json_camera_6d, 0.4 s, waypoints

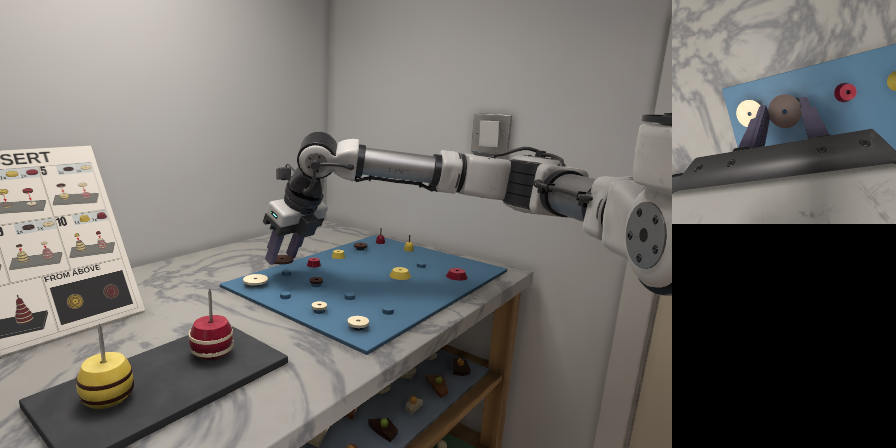R -106 59 933, -34 79 51, 68 -17 71, 43. Base. Camera 352, 2 -97 -25
{"arm": {"position": [-0.106, 0.059, 0.933], "rotation": [-0.648, -0.587, 0.485, 0.684, -0.167, 0.710], "gripper": 0.043}, "base": [0.000, 0.000, 0.000]}

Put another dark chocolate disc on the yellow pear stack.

{"arm": {"position": [-0.156, 0.049, 0.794], "rotation": [-0.648, -0.586, 0.486, 0.684, -0.167, 0.710], "gripper": 0.041}, "base": [0.000, 0.000, 0.000]}
